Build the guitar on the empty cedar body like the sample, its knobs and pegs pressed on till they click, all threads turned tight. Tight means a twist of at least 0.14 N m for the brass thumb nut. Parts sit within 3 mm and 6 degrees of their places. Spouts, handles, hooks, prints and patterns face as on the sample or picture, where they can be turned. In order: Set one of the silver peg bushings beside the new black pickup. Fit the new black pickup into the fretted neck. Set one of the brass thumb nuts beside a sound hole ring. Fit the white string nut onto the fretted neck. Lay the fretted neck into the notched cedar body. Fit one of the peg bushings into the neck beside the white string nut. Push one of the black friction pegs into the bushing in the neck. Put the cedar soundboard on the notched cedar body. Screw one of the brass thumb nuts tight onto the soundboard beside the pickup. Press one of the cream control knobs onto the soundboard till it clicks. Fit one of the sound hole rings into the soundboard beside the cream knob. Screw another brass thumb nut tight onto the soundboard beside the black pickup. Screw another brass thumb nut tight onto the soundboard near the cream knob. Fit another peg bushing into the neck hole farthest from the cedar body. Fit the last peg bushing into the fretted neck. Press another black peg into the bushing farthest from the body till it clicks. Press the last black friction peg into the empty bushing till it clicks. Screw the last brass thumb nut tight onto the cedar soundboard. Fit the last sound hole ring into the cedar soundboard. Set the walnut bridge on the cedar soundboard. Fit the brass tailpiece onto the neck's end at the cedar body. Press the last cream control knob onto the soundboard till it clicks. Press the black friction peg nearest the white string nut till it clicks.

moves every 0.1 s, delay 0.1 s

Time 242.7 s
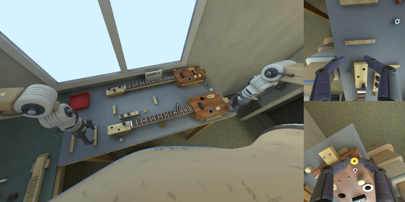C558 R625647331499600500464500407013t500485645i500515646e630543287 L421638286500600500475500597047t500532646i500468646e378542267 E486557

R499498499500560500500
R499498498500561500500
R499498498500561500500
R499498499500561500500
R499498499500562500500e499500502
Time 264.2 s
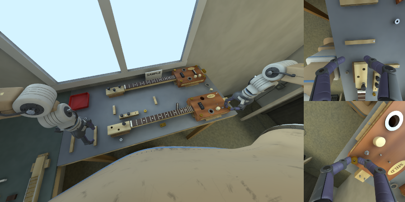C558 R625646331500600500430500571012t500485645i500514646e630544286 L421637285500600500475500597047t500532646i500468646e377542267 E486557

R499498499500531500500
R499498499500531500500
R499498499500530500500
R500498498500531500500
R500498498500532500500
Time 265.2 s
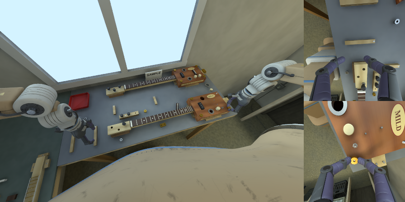C558 R625647331500600500513500599012t500485645i500514646e630545286 L421637285500600500475500597047t500532646i500468646e378542267 E486557

R500498498
hold
hold
R500498499500505500500
R500498499500510500500
R500498498501511500500
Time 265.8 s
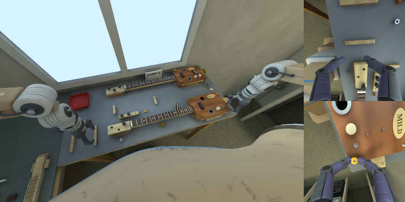C558 R626647331500600500510500599012t500485645i500514646e630545286 L421637285500600500475500597047t500532646i500468646e378542267 E486557

R500498498501509500500
R500498498500505500500
R499498499
hold
hold
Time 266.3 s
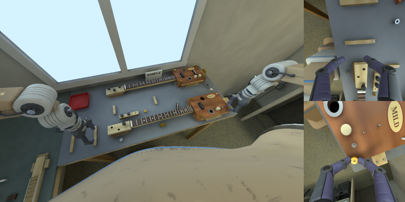C558 R626647330500600500520500598012t500485645i500514646e630545286 L421637286500600500475500597047t500532646i500468646e378542267 E486557

R499498499500501500500t500511495i500483493 L495500503
Rt500501500i500499500 L490501508t500495500i500505500
R499497499t500498500i500502500 L484503513500499500500t500490500
Rt500496500i500504500 L479504517500498500500t500496500
R499493499 L473506523500497500500t500496500i500505500
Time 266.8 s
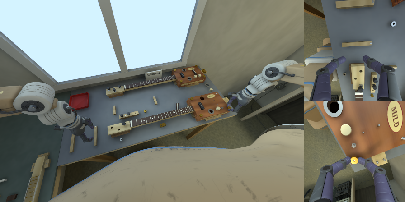C558 R626646331500600500521500598016t500483646i500516646e630545286 L417638289500600500475500597040t500528646i500471646e377542266 E486557

R499488498 L469507528501497500500t500498500i500505500
R500483498t500499500i500502500 L466507530501497500500t500499500i500501500
R500482499t500499500i500502500 L466507530501497500500t500495499i500508498
R499484499i500502500 L469507528501497501500t500500501i500501500
R499487499t500499500 L473508525501497501500t500492498i500512497
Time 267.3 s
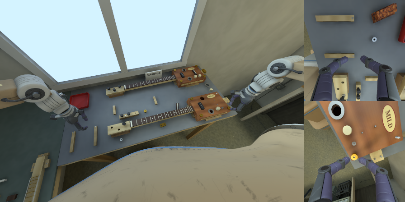C558 R626641330500600500521500598023t500480645i500519646e631543284 L401642304501600499470501595030t500523646i500477646e376543266 E486557

R499491498 L477508521t500499500i500500501
R499494499 L481507516501498500500t500501500i500498501
Ri500501500 L486507511
L491507507501499501500
L494506503
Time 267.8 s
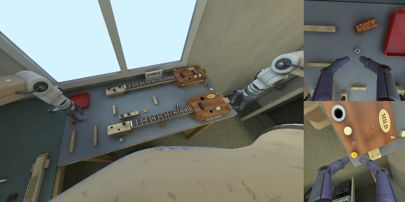C558 R626637330500600500521500598025t500479646i500521646e632542283 L390648315501600500466500594026t500522646i500479646e382547271 E486557

L497503501
L499501499500500500500
hold
hold
L500499498
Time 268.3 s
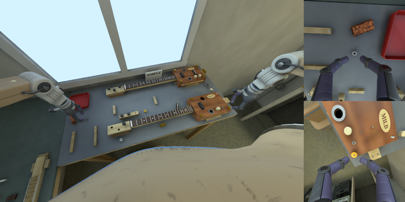C558 R626637331500600500521500598025t500479646i500521646e632542283 L389649316500600500465500594027t500522646i500478646e383548271 E486557

hold
hold
L499499498
hold
L499499498
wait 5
L499505499
L499511500
L500514499
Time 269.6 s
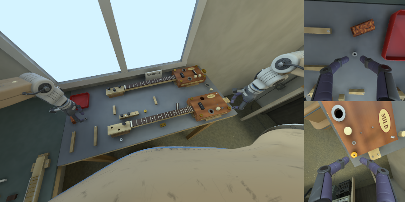C558 R626637331500600500521500598025t500479646i500521646e632542283 L388651316500600500465500594027t500522646i500478646e383549271 E486557

L500512499
L500511499
L500509499t500496500i500505500
L500506498
L499504498t500496500i500505500
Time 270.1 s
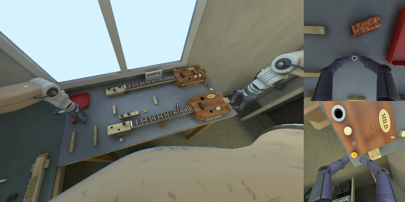C558 R626637331500600500521500598025t500479646i500521646e632542283 L389657316500600500466500594023t500520646i500480647e386554273 E486557

Lt500496500i500505500
Lt500496500i500505500
Lt500496500i500505500
Lt500501500i500501500
Lt500497498i500506497
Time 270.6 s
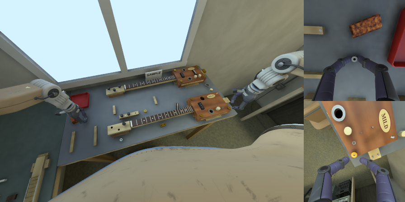C558 R626637331500600500521500598025t500479646i500521646e632542283 L389658316500600500466500594013t500515646i500486647e387555273 E486557

Lt500492497i500512495
Lt500489496i500515493
Li500514494
L499498499
L500493499i500514494
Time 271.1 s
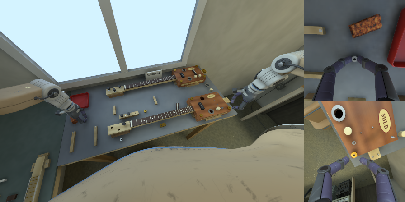C558 R626637331500600500521500598025t500479646i500521646e632542283 L388658316500600500465500594010t500514645i500488646e387555273 E486557

L500486498
L501477498
L504471497
L511466494500501500500e492475499
L520465491500502500500e493475498
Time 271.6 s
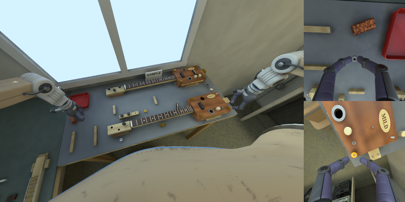C558 R626637331500600500521500598025t500479646i500521646e632542283 L391646316500600501466499594010t500514645i500488646e382546271 E486557

L532472487499502499500
L540482484499502499500
L546490483500502500500
L547496482500502500500
L547499481499502499500
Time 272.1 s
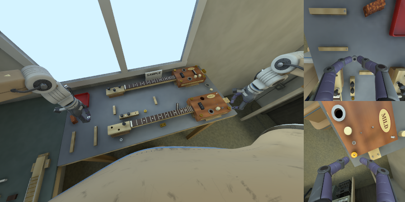C558 R626637331500600500521500598025t500479646i500521646e632542283 L409638309499600501469499595010t500514645i500488646e381541271 E486557

L545500483499502499500
L540501484
L535501486500501499500
L529502488500501499500
L524504490
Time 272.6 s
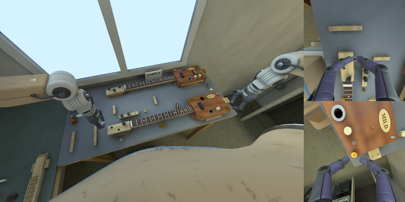C558 R625637331500600500521500598025t500479646i500521646e632542283 L431639301500600500472500596010t500514645i500488646e389544277 E486557

L518506492500501500500
L510506495500501500500
L505505497
L501503498
L500501498
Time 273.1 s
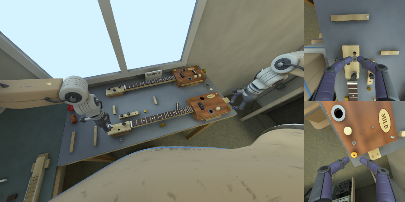C558 R625637331500600500521500598025t500479646i500521646e632542283 L438642299500600500473500596010t500514645i500488646e395547280 E486557

L499500498
hold
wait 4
L499503499
L499506499500500501500e506502503
L499507499e506502503
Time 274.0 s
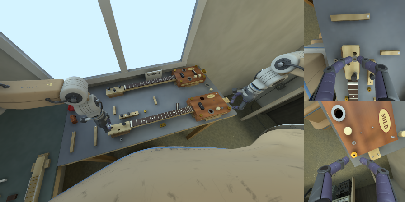C558 R625637331500600500521500598025t500479646i500521646e632542283 L438643299500600500473500596010t500514645i500488646e395548280 E486557

L499507500
L499506499
L499505498
L499503498
L499502499
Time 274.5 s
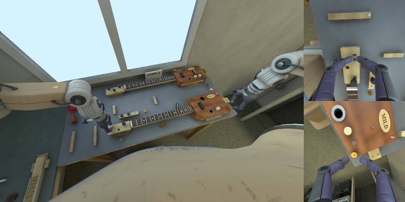C558 R625637331500600500521500598025t500479646i500521646e632542283 L438647299499600500473500596010t500514645i500488646e396550280 E486557

hold
hold
L500499498
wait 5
L500500499
hold
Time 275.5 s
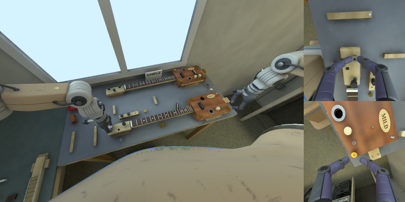C558 R625637331500600500521500598025t500479646i500521646e632542283 L438648299499600500473500596010t500514645i500488646e397551280 E486557

L499500498
L499500498
hold
L500500499
hold
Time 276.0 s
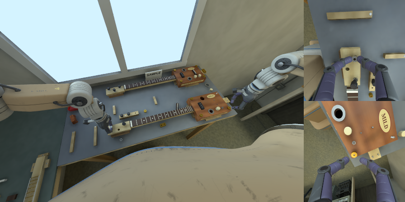C558 R625637331500600500521500598025t500479646i500521646e632542283 L438649299499600500473500596010t500514645i500488646e397551280 E486557

Lt500490496i500513495
hold
hold
L499499499
L499500499
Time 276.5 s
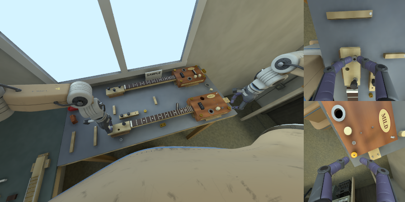C558 R625637331500600500521500598025t500479646i500521646e632542283 L438649299499600500473500596010t500514645i500487646e397551280 E486557

hold
Lt500493497i500511496
Lt500498499i500504499
Lt500501500i500499500
Lt500503500i500497500
Lt500503500i500495500
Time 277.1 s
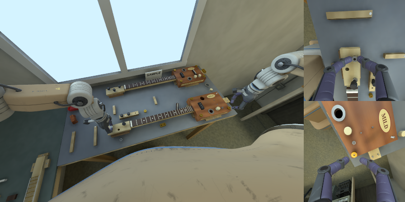C558 R625637331500600500521500598025t500479646i500521646e632542283 L438649299499600500473500596012t500516645i500487646e397551280 E486557

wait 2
Li500497501
hold
Li500497501
L499498498
Li500497501
